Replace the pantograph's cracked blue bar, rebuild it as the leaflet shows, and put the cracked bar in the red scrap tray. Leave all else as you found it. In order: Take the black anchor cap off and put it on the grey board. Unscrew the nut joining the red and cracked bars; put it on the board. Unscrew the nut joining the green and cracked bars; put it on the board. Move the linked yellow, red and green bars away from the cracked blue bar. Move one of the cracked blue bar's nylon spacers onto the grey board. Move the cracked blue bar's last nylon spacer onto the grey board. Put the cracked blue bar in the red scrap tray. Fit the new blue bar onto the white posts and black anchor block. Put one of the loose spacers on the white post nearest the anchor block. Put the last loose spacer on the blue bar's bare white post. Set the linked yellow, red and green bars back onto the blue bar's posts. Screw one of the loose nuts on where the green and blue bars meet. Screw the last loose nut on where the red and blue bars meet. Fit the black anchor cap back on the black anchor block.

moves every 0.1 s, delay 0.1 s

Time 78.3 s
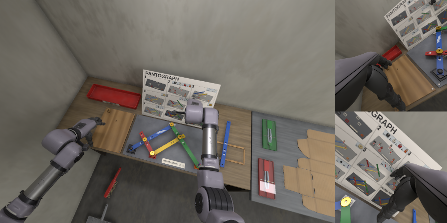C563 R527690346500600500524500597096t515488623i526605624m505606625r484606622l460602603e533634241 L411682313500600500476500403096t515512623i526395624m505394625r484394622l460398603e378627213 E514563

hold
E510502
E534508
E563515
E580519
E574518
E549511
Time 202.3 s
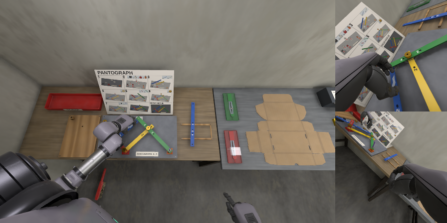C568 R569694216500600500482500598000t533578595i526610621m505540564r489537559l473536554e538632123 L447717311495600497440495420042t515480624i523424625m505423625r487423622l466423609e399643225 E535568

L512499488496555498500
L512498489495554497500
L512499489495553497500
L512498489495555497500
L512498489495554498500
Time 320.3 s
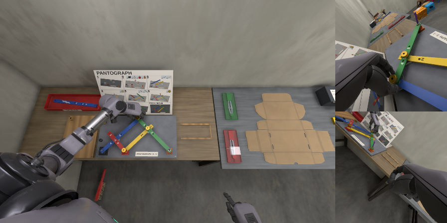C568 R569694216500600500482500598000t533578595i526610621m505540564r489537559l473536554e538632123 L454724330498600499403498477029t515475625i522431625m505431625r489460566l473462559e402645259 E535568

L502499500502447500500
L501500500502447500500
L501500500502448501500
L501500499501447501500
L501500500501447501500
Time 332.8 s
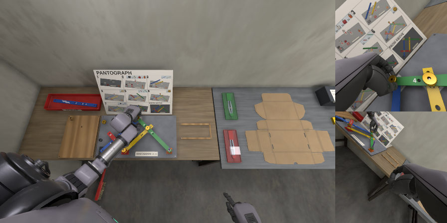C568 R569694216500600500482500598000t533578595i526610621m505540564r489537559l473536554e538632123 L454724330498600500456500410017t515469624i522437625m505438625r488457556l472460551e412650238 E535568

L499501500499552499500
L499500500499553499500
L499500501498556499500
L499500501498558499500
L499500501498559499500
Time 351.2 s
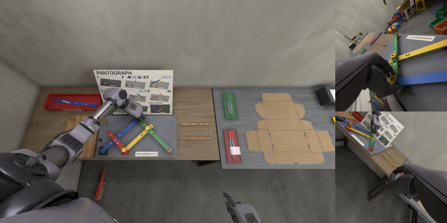C568 R569694216500600500482500598000t533578595i526610621m505540564r489537559l473536554e538632123 L454724330500600501406499534031t513476624i522431625m505430626r488458558l472460552e409644271 E535568

L500500500t501501500r500501505l500501504
Lr500501505l500501504
L500498500r500501504l500501504
L500490500
L499483500t500501500i500498500m500498500
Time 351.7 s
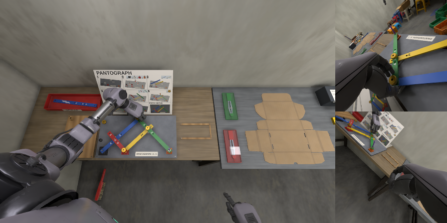C568 R569694216500600500482500598000t533578595i526610621m505540564r489537559l473536554e538632123 L454723330500600501406499534035t515478624i523428625m505429626r489460566l473462559e409644271 E535568

L497479500500498500500
L491481499500496500500
L479488498500490500500
L466497498499484500500
L453501497499478500500
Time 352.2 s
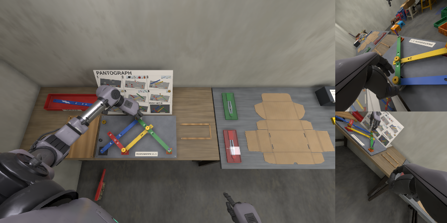C568 R569694216500600500482500598000t533578595i526610621m505540564r489537559l473536554e538632123 L449715330499600501403499525038t514479624i523426625m505427626r489460566l473462559e399641269 E535568

L446501497500475499500
L444501496500474499500
L443501496500473499500
L445501496500473500500
L446502496500474500500
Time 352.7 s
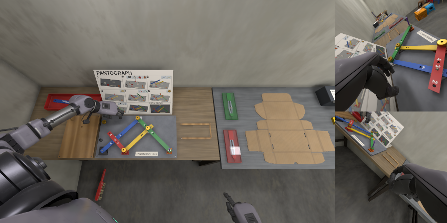C568 R569694216500600500482500598000t533578595i526610621m505540564r489537559l473536554e538632123 L418716328500600500403500475038t514479624i523426625m505427626r489460566l473462559e370617265 E535568

L454504497500478500500
L464507498500483500500
L478513499500489500500
L489517500500495500500
L498513500
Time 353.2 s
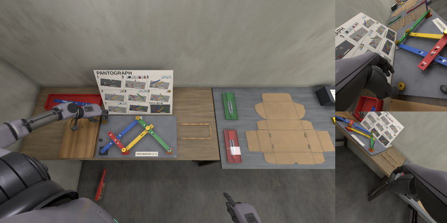C568 R569694216500600500482500598000t533578595i526610621m505540564r489537559l473536554e538632123 L402719326500600500413500450038t514479624i523426625m505427626r489460566l473462559e365610265 E535568

L500505500
hold
hold
hold
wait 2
L499511499
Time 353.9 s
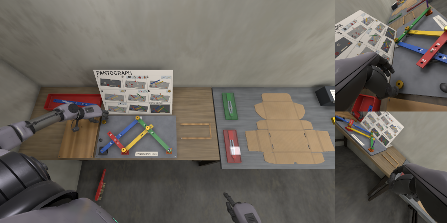C568 R569694216500600500482500598000t533578595i526610621m505540564r489537559l473536554e538632123 L402722326500600500413500450038t514479624i523426625m505427626r489460566l473462559e367613264 E535568

L499522498
L500526498
L501522500t501498500i500502500m500502500
L500514501t501495500i499505500m500506500
Li499505500
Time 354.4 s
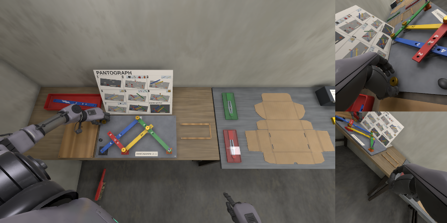C568 R569694216500600500482500598000t533578595i526610621m505540564r489537559l473536554e538632123 L401732326500600500413500450036t515478624i523427625m505428626r489460566l473462559e375624262 E535568

Lt500496500i499506500m500506500
Lt500497500i499506500m500506500
Lt500497500i499506500m500506500
Lt500496500i499506500m500506500
Lt500501500i499506499m500501499
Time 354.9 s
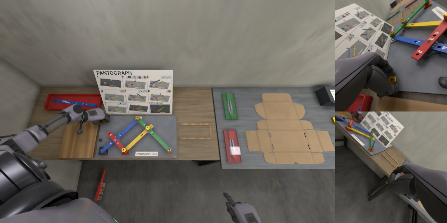C568 R569694216500600500482500598000t533578595i526610621m505540564r489537559l473536554e538632123 L401732326500600500413500450022t515473624i522436626m505436626r489460566l473462559e375624262 E535568

Lt500494499i500504499m500503499
Lt501482495i499508497m500508496r500500498l500500498
Lt503471490i499511496m500513495r500500497
Lt502478493i499510497m500510496l500500497
Lt502478493i499512496m500512495r500500497
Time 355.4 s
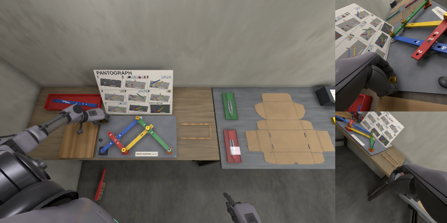C568 R569694216500600500482500598000t533578595i526610621m505540564r489537559l473536554e538632123 L401732326500600500413500450018t515471624i522439625m505439625r489460564l473462558e375624262 E535568

Lt502478493r500500497l500500498
Lt502477492l500500498
Lt502476492r500500497l500500498
L500498500t503475491i499513495m500513494l500499498
L500492500r500499497l500499498
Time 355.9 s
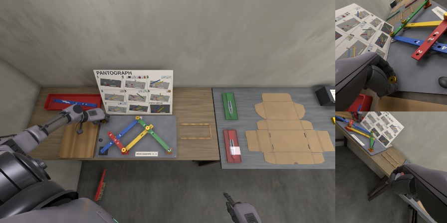C568 R569694216500600500482500598000t533578595i526610621m505540564r489537559l473536554e538632123 L401732326500600500413500450018t515471624i522439625m505439625r489460560l473462555e375624262 E535568

L499484500t503474491l500499498
L499472500500498500500t503473490i499514495r500499498l500499498
L500465498500496500500m500514494r500499499
L503473495500491501500t503472490r500499499l500499499
L505485492500486500500t503470488i499516494m500515493r500499499
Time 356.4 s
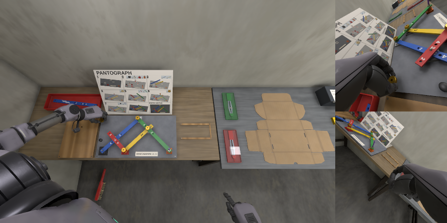C568 R569694216500600500482500598000t533578595i526610621m505540564r489537559l473536554e538632123 L401722326500600500415500448017t515471624i522439625m505439625r488458556l472460552e367613263 E535568

L508493491500483500500
L508496491500482500500
L508499492501482499500
L507501491501481500500
L507501491501481500500
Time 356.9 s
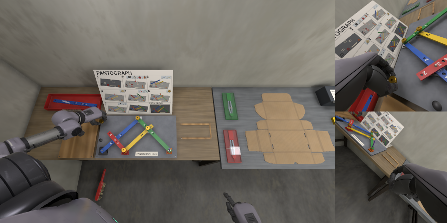C568 R569694216500600500482500598000t533578595i526610621m505540564r489537559l473536554e538632123 L405717322500600500432500426017t515471624i522439625m505439625r488457556l472460551e364613251 E535568

L507501491501481500500
L509501489500477500500
L511501486500471500500
L513501485501467500500
L515501483501462500500
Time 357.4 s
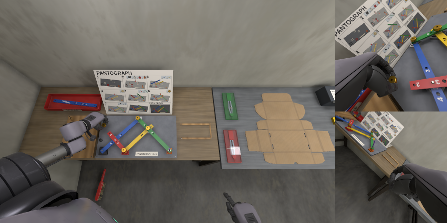C568 R569694216500600500482500598000t533578595i526610621m505540564r489537559l473536554e538632123 L409718316500600499466499406017t515471624i522439625m505439625r488457556l472460551e370621236 E535568

L518500480501456500500
L520501476501451500500
L520501476501451500500
L518501478500455500500
L516501480499459500500
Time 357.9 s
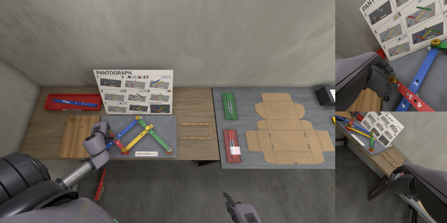C568 R569694216500600500482500598000t533578595i526610621m505540564r489537559l473536554e538632123 L418718305500600501541501409017t515471624i522439625m505439625r488457556l472460551e392636217 E535568

L512502486499472500500
L507504492500484500500
L502504497500493501500
hold
hold
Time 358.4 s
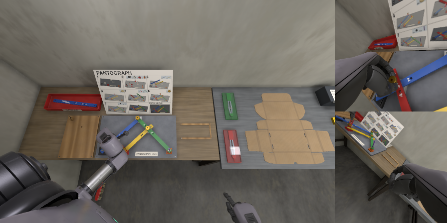C568 R569694216500600500482500598000t533578595i526610621m505540564r489537559l473536554e538632123 L423719299500600501576501435017t515471624i522439625m505439625r488457556l472460551e409643213 E535568

L500500500499500500500
hold
hold
hold
L499505500
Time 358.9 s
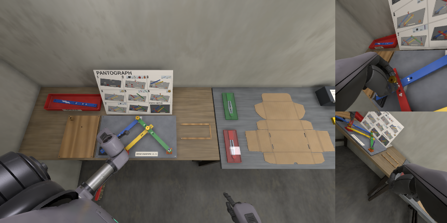C568 R569694216500600500482500598000t533578595i526610621m505540564r489537559l473536554e538632123 L423719299500600500577500436017t515471624i522439625m505439625r488457556l472460551e409644213 E535568

L499510499
L499511499
L500507500
L500504500
L500501500
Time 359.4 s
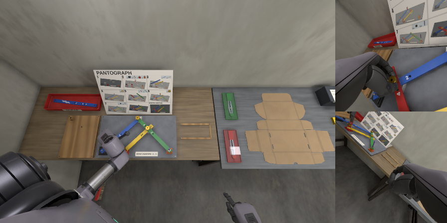C568 R569694216500600500482500598000t533578595i526610621m505540564r489537559l473536554e538632123 L423723299500600500577500436017t515471624i522439625m505439625r488457556l472460551e410644214 E535568

L500500500500500499500
hold
hold
L500500500500511500500
L500500500500523500500
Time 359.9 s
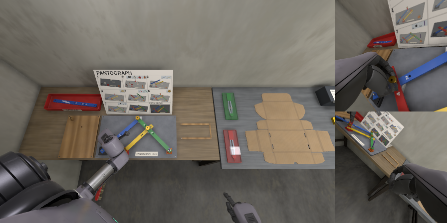C568 R569694216500600500482500598000t533578595i526610621m505540564r489537559l473536554e538632123 L423723299501600500576500435017t515471624i522439625m505439625r488457556l472460551e409644214 E535568

L500500500501537500500
L500500500501547500500
L500500500500554500500
L500500500500555500500
L500500500500549499500
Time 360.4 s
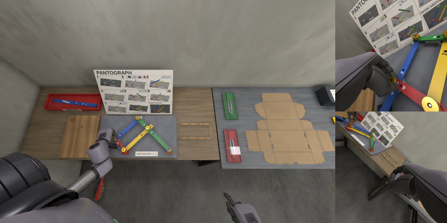C568 R569694216500600500482500598000t533578595i526610621m505540564r489537559l473536554e538632123 L423723299500600500510500401017t515471624i522439625m505439625r488457556l472460551e395636211 E535568

L500501500500541499500
L500501500500537499500
L500500500500536500500
L500501500500535500500
L500501500500536500500
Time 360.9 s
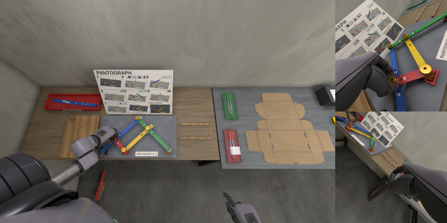C568 R569694216500600500482500598000t533578595i526610621m505540564r489537559l473536554e538632123 L423723298500600501443500418017t516471624i522439625m505439625r488457556l472460551e380628220 E535568

L500501500499536500500
L500501499499539500500
L500500499499541500500
L500500499499546500500
L500500500499553499500
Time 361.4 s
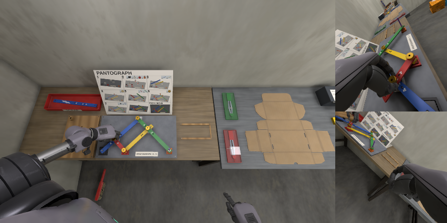C568 R569694216500600500482500598000t533578595i526610621m505540564r489537559l473536554e538632123 L423723298499600501404500471017t516471624i522439625m505439625r488457556l472460551e369621239 E535568

L500500500499555499500
L500500500499556499500
L500500500499557500500
L500500500499556500500
L500500500499556501500
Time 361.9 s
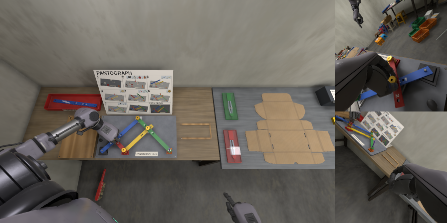C568 R569694216500600500482500598000t533578595i526610621m505540564r489537559l473536554e538632123 L423723298501600501422500562017t516471624i522439625m505439625r488457556l472460551e376627255 E535568

L500500501499556501500
L500500501500556501500
L500500501500555501500
L501500500500546501500
L501499500499534502500t501475491i499513496m500512495
